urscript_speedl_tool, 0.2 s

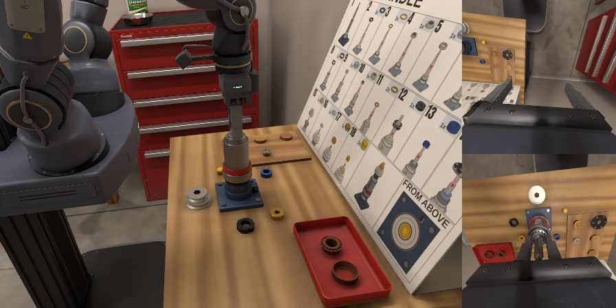R -7 310 611, -1 100 0, -13 0 99, 27. L -28 140 1022, 0 100 0, -14 0 99, 110. Base. Camera 481, -3 52 86, 100 5 0

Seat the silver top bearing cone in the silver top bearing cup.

speedl(in_tool([-0.001, 0.002, 0.011, 0.00, 0.00, 0.00]), a=5) # right
rq_move(192) # right
speedl(in_tool([0.000, 0.000, 0.000, 0.00, 0.00, 0.00]), a=5) # left
rq_move(0) # left
set_base([0.000, 0.000, 0.00])
